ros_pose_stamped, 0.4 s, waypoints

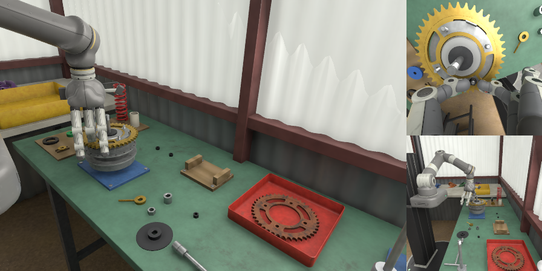R 376 160 879, -1 0 -100, -35 -94 0, 14, tips 0 -20 158, 30 109 170, 0 16 160, -30 103 173. Base. Camera 140 -581 1243, 61 66 -44, 75 -66 5
pose: {position: {x: 0.3765, y: 0.1598, z: 0.8795}, orientation: {x: 0.984, y: -0.178, z: -0.003, w: 0.002}}
gripper: {position: 0.0135}
thumb: {thumb_x: 0.0000, thumb_y: -0.0205, thumb_z: 0.1583}
index: {index_x: 0.0303, index_y: 0.1088, index_z: 0.1698}
middle: {middle_x: 0.0000, middle_y: 0.0164, middle_z: 0.1602}
ring: {ring_x: -0.0303, ring_y: 0.1027, ring_z: 0.1726}
base: {forward: 0.0000, left: 0.0000, turn_left: 0.000}

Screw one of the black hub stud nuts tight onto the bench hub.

pose: {position: {x: 0.3784, y: 0.1608, z: 0.8794}, orientation: {x: 0.965, y: 0.263, z: -0.001, w: 0.002}}
gripper: {position: 0.0145}
thumb: {thumb_x: 0.0000, thumb_y: -0.0196, thumb_z: 0.1583}
index: {index_x: 0.0303, index_y: 0.1162, index_z: 0.1644}
middle: {middle_x: 0.0000, middle_y: 0.0173, middle_z: 0.1602}
ring: {ring_x: -0.0303, ring_y: 0.1127, ring_z: 0.1666}
base: {forward: -0.0003, left: 0.0000, turn_left: 0.000}
